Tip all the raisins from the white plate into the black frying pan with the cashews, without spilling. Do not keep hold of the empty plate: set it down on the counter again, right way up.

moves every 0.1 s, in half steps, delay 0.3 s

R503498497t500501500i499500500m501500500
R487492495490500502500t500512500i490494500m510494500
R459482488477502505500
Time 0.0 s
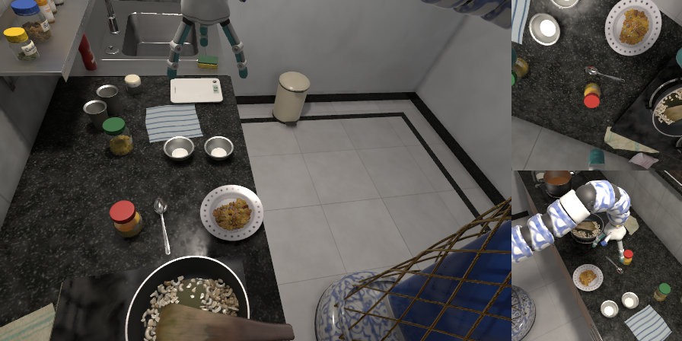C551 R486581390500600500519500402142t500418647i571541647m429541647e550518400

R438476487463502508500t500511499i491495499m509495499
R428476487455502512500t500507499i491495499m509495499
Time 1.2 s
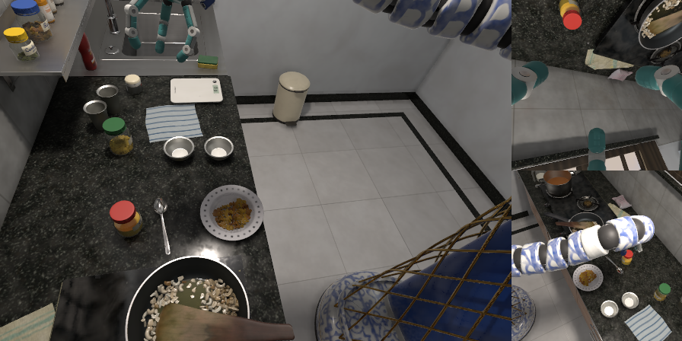C551 R462575388479582447525452416080t500446646i539522647m461523647e541531419

R494526520465498538500t500512500i489494500m511494500
R502536520466498540500t500512500i491495500m509495500
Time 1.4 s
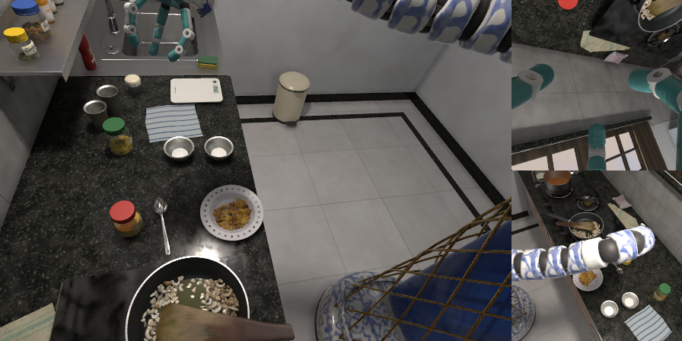C551 R460576389473574438530445422068t500451647i533519647m467519647e543537423

R510540518472500541500t500512500i495497500m505497500
R520546516478502540500t500512500i497498500m503498500
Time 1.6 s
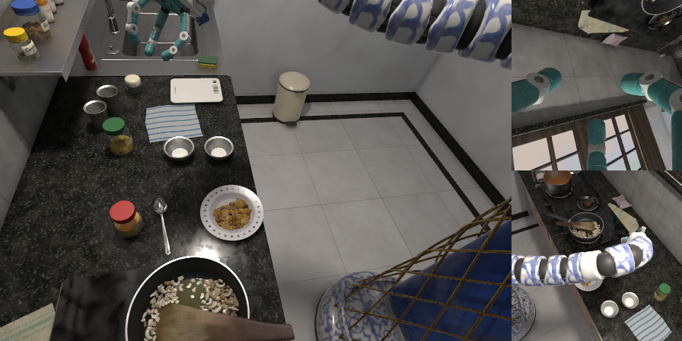C551 R458577390466564431535441427054t500459647i527516647m473516647e545545427

R528550515484502538500t500504499i493496498m507496498
R534556507491502533500t500502500i499499500m501499500
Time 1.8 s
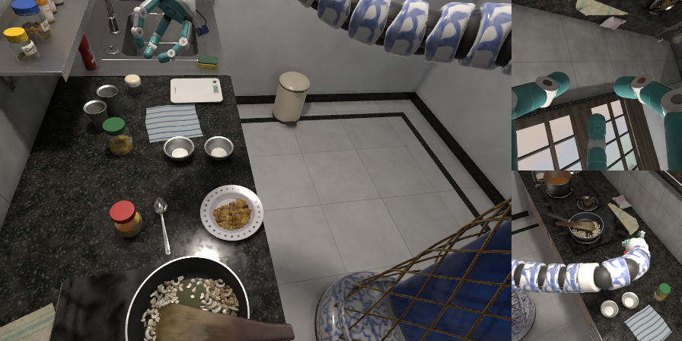C551 R458580392461554426542439433040t500466647i522513647m478513647e548554430

R539554502498502529500t500507497i491495496m509495496
R546558494503502526500t500518493i482489489m518489489
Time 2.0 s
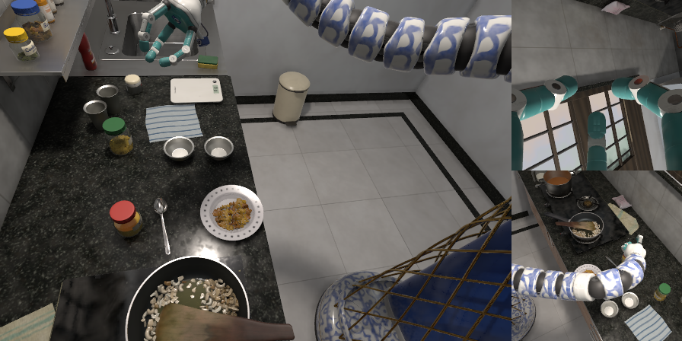C551 R459583393455545423548440436033t500473647i520512647m480512647e552565430

R547556492509504523500t500501500i501501500m499501500
R554560484516504519500t500503500i497498499m503498499
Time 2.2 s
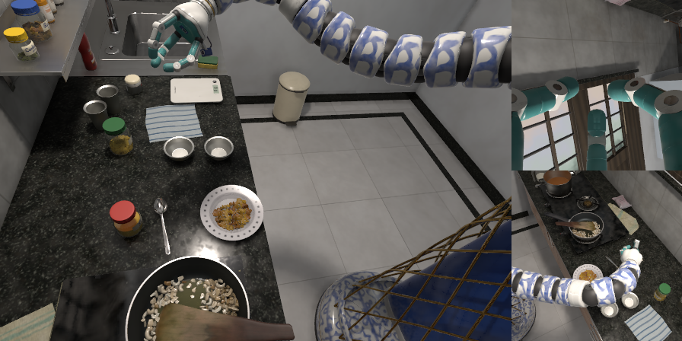C551 R461588394450539423553443437029t500473646i518510646m482510646e556575429

R557562480522506516500t500492504i512508506m488507506
R560566475527508513500i508505504
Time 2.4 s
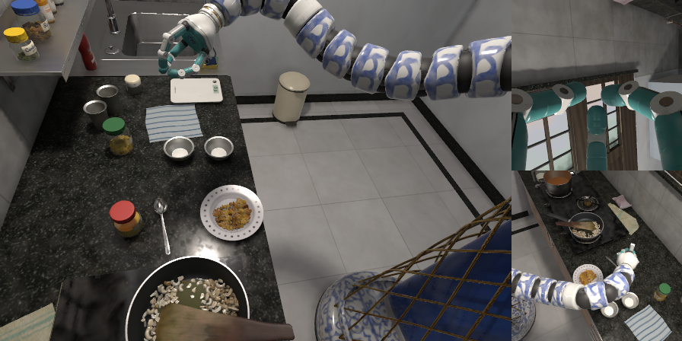C551 R464592394447537424557448436006t500485642i508504641m492504641e560584427

R565568468533508509500t500496502e557580433
R565566461540508506500e559570430
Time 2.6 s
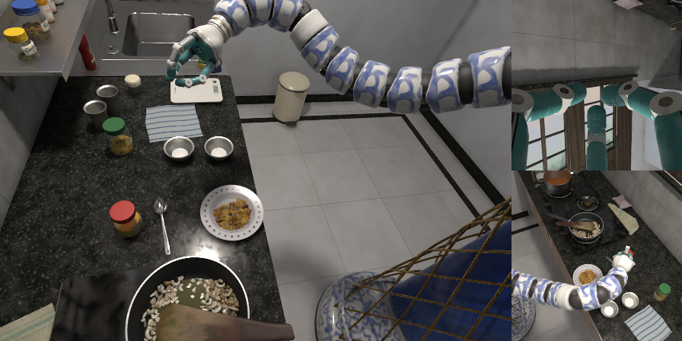C551 R468597393444538426558454433014t500481644i511506643m489506643e564592422

R568568455544510503500e561564432
R567566451547510502500e562554436
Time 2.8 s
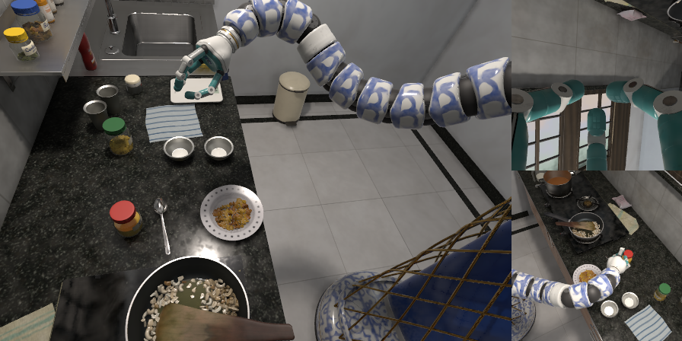C551 R473602392441541431558461428025t500478646i517510646m483510646e568599417

R566562447549510500500
R564560447551510497500
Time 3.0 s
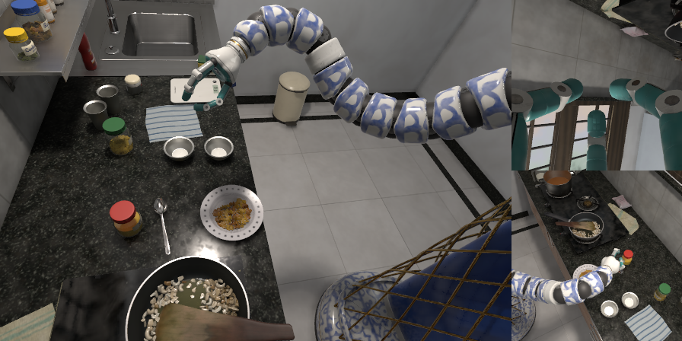C551 R478608389438547437556471423028t500477646i519511647m481511646e573605411

R560558446550510495500
R558556447548508496500
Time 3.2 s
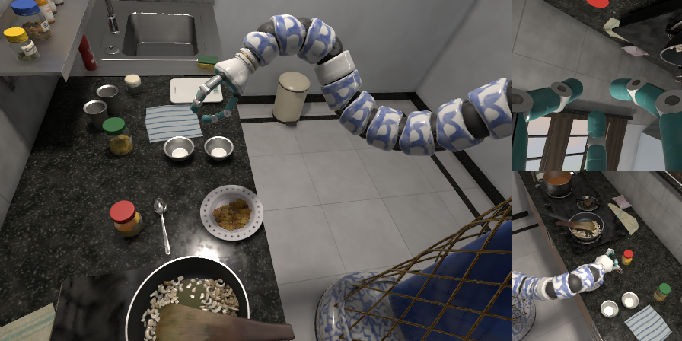C551 R483613386436554446553481418029t500477646i519511647m481511646e578610405

R558554447548508496500
R557554449550508495500
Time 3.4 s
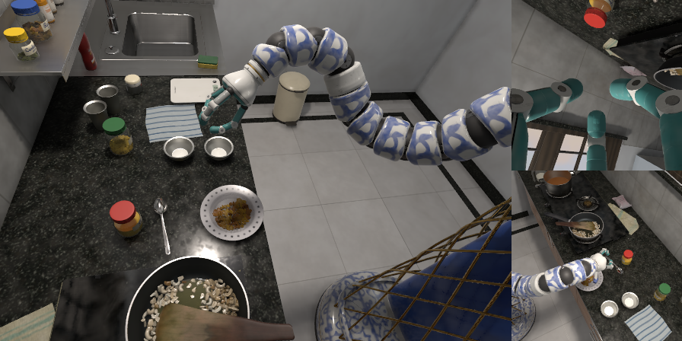C551 R487617383435560454551490415029t500477646i519511647m481511646e584614400

R557554449551508497500
R555554449551508497500
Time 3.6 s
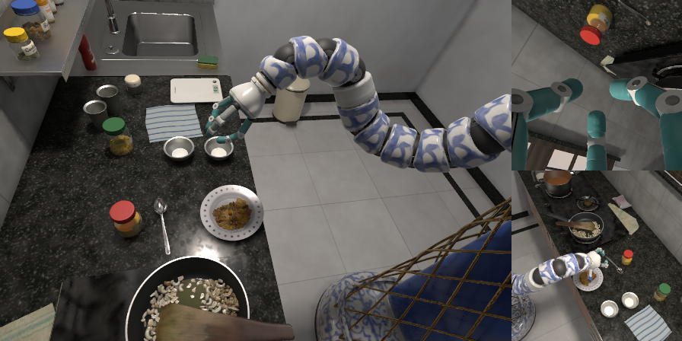C551 R492623378434568466548503413029t500477646i519511647m481511646e588616394

R557554449551508499500
R555556449551506499500
